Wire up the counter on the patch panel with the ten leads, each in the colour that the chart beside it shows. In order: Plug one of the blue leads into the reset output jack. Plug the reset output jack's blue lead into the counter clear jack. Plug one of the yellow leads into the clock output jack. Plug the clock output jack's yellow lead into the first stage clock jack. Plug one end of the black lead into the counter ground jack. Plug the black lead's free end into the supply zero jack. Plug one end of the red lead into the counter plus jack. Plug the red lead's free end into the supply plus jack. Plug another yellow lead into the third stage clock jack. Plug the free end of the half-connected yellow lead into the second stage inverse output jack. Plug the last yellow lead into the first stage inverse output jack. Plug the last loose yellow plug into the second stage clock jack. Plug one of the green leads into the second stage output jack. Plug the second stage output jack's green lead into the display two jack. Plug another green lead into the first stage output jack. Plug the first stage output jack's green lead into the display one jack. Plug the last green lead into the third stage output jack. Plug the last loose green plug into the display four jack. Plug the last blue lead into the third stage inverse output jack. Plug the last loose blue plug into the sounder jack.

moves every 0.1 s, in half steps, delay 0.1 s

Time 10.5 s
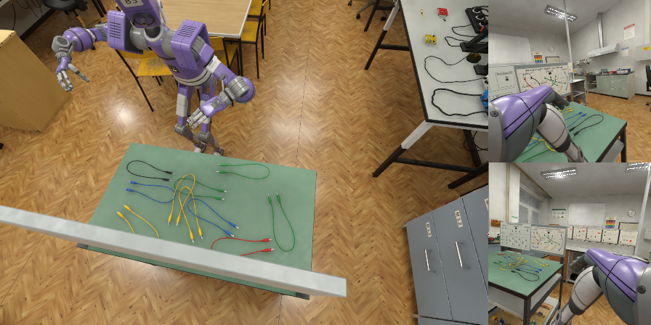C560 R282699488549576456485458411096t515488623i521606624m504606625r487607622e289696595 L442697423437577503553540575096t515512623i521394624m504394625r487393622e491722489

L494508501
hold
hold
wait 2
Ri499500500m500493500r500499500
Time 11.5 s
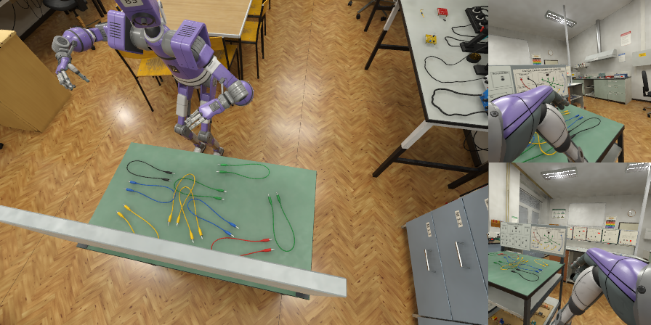C560 R282699488549576456485458411080t515488623i517605624m505561610r488569617e289696595 L440699423434575504553542574096t515512623i521394624m504394625r487393622e489725490

Rm501491477r502484459
Rm501497492r501498485
Rm500499494r500500494
Rm500500496
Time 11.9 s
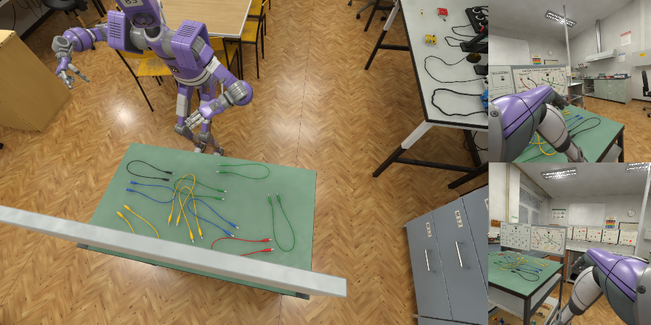C560 R282699488549576456485458411071t515488623i515605624m506543577r490539569e289696595 L440699423434575504553542574096t515512623i521394624m504394625r487393622e489725490

Rt500502501i500494502
R494508497506502497500t500507502i500487502
R488518497517506494500t500512501i500484498
R479528494533516492500t500513501i500488496
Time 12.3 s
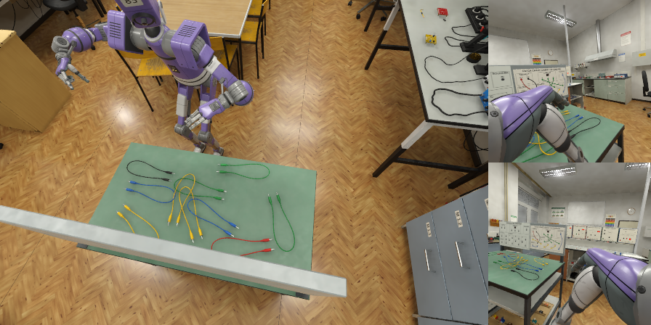C560 R281700488550576458483461409063t515491624i515596626m506543574r490540566e289695595 L440699423434575504553542574096t515512623i521394624m504394625r487393622e489725490

R473536493546524489500t500510500i500491489
R473538493550532490500i501489484
R474536495547538493500t500501497i501489487
R476534495543546497500t500505493i501490493
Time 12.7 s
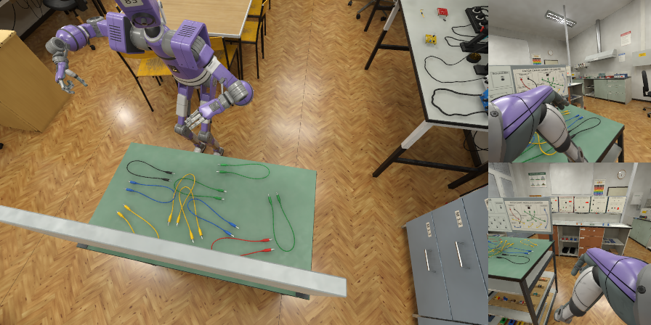C560 R276708487549584475464494407043t515504625i516579612m506543574r490540566e284687592 L440699423434575504553542574096t515512623i521394624m504394625r487393622e489725490

R476532495536550500500t501510486i501490499
R478532495530556503500t500511484i501489500
R480532498523558509500t501510488i501495500
R480532500515560512500t501509494i501496500
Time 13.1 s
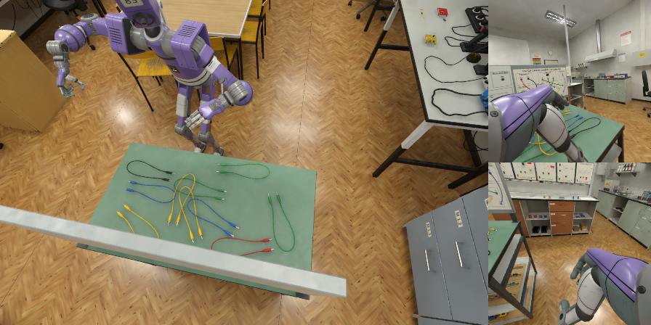C560 R271715487540590480432514428025t516515610i517567608m506543574r490540566e280681588 L440699423434575504553542574096t515512623i521394624m504394625r487393622e489725490

R480534500506562515500t501510498
R480534500494560517500t501510499i500499499
R480534502486558520500t500501499i500496498m500500499r500500499e497490494
R479538504477556522500t500498500i500499500m500501500r500501500e497490494
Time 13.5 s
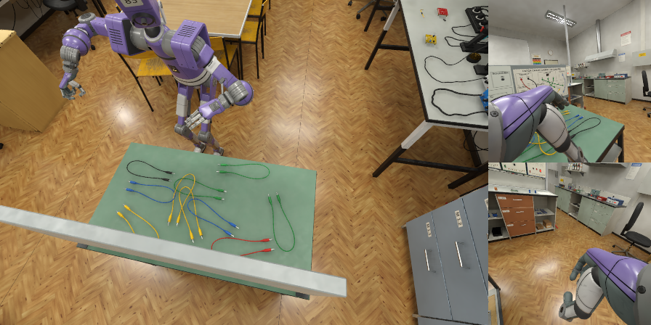C560 R265723486518593468406506465013t517526607i518565608m506543574r490540566e279680586 L440699423434575504553542574096t515512623i521394624m504394625r487393622e489725490

R480540502471550523500t500501500m500501500e493496487
R480538500472542519500m500500501e490504483
R480532498474530515500t501505500e490506481
R486520498483518510500t500503499i500497499m500499500e493506487
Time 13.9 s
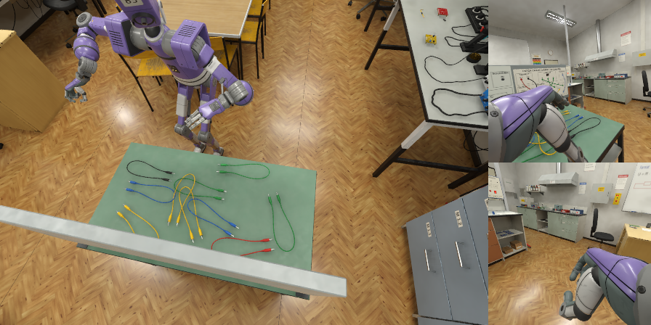C560 R260731486491586449401489499012t517527607i518564608m506544574r490541566e277679584 L440699423434575504553542574096t515512623i521394624m504394625r487393622e489725490

Rt500501500i499500500
Rt500501500i500501500
hold
Ri500501500m500501500
B502502503
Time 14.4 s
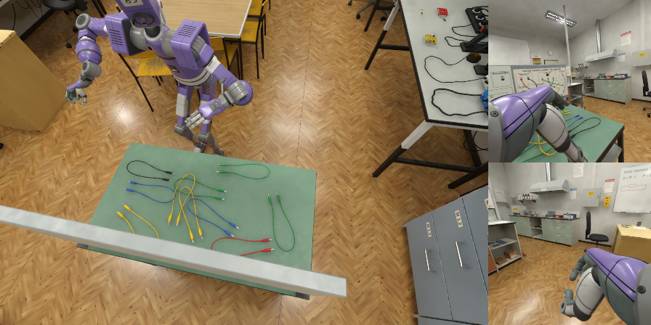C560 R259732485486583445401486505009t517529606i518564608m506543574r490541566e276679582 L440699423434575504553542574096t515512623i521394624m504394625r487393622e489725490

B505505509
R500500498 B510509517
B514513525
B518518533
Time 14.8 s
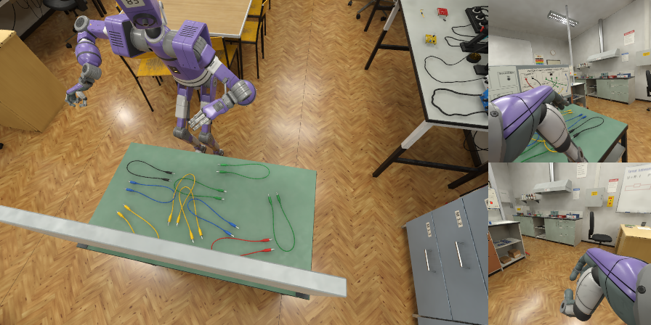C560 R262732477488583445401486501010t517529606i518565608m506544574r490541566e277679576 L445699421434575502550542575096t515512623i521394624m504394625r487393622e491725490

L500502498 B522522540
B525526548
B528528553
B531532558
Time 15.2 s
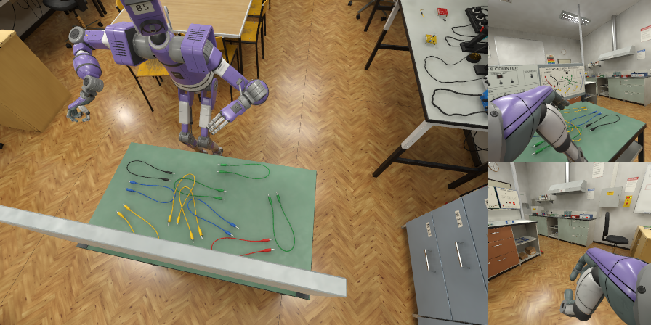C560 R277732448495583444402487489010t517529606i518565608m506544574r490541566e279679551 L466699416434575493540542581096t515512623i521394624m504394625r487393622e502725489

B533534562
B535537567
B537539570
B538540573
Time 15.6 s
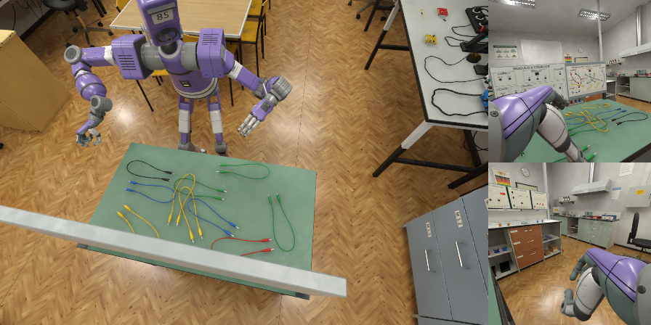C560 R307732408506583444405487470010t517529606i518565608m506544574r490541566e288679510 L498699412437575481524542587096t515512623i521394624m504394625r487393622e518725491

B539541574
B540542576
B539541575
B538541574
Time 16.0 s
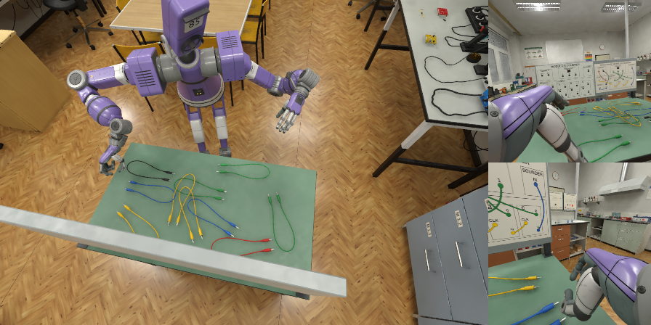C560 R350732369518583447414486450010t517529606i518565608m506544574r490541566e309679465 L536699416443575467504542590096t515512623i521394624m504394625r487393622e537725498

B538541573
B537539570
B535536566
R498500501 B533534562
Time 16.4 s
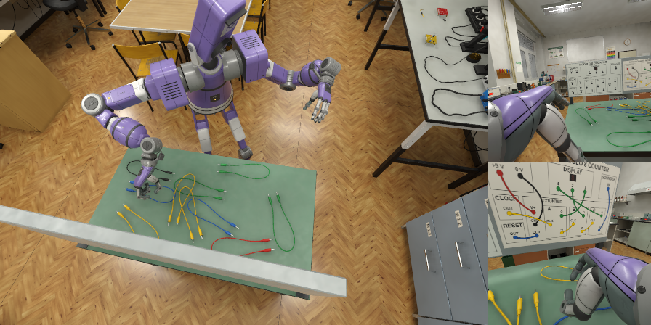C560 R398732343529583452427486433010t517529606i518565608m506544574r490541566e338679427 L570699428451575456485542589096t515512623i521394624m504394625r487393622e554725508

B530531557
B527528551
B523524544
B520520537
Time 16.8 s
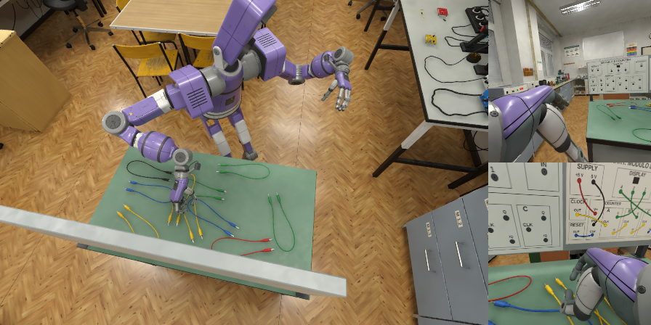C560 R439732329536583457439486422010t517529606i518565608m506544574r490541566e367679402 L594699441459575449470542586096t515512623i521394624m504394625r487393622e566725519

B516515530
R498500501499500498500 B513512523
B508508515
R498500501
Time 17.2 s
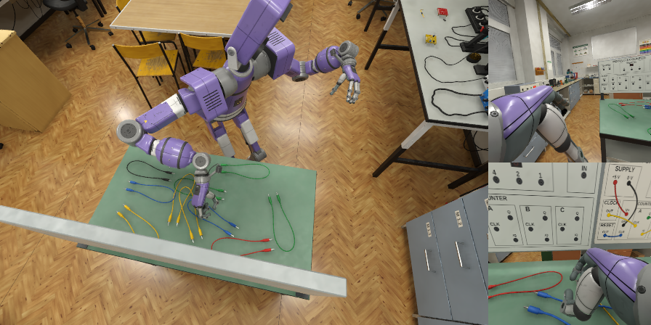C560 R460732325540583460445486417010t517529606i518565608m506544574r490541566e384679390 L605699450463575445463542583096t515512623i521394624m504394625r487393622e572725525

hold
hold
hold
hold
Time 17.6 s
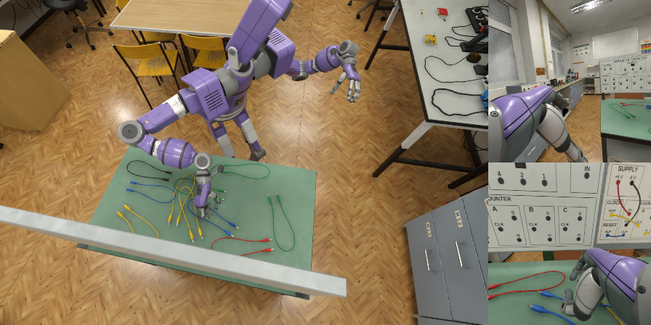C560 R460732325541582460446487417010t517529606i518565608m506544574r490541566e386679389 L605699450463575445463542583096t515512623i521394624m504394625r487393622e572725526

hold
hold
E499500
E486505
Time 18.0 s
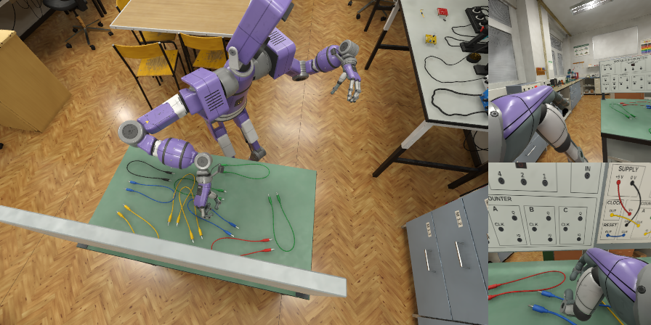C560 R461732325540582460446486417010t517529606i518565608m506544574r490541566e386680389 L606699450463575445463542583096t515512623i521394624m504394625r487393622e572725526

E458515
E426527
E403535
E401536
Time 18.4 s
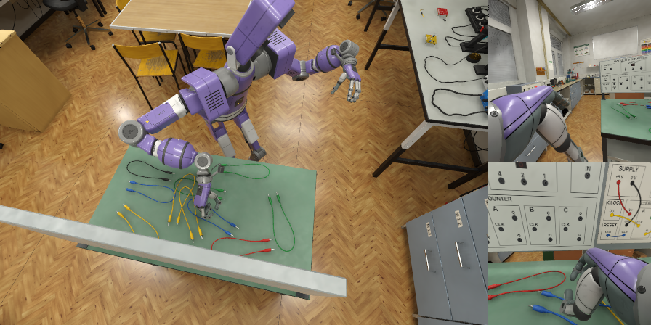C560 R461732325540582460446486417010t517529606i518565608m506544574r490541566e386680389 L606699450463575445463542583096t515512623i521394624m504394625r487393622e572725526

E420529
hold
hold
hold
